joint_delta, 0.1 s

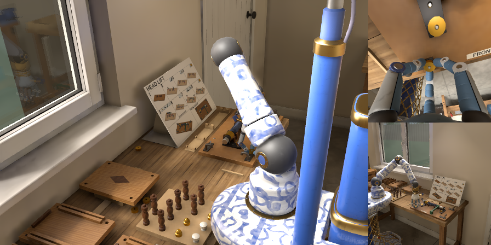R joints 30 44 -42 113 46 41 38, 250 -380 40, 0 0 -100, -76 -65 0, 19, tips 0 -18 146, 15 8 146, -16 9 146. Torso joints 518. Base. Camera -152 901 893, 43 -77 -47, -89 -46 -5

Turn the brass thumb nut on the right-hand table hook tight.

R459529442502557532747485t500505498i493497496m507496496 B500500500
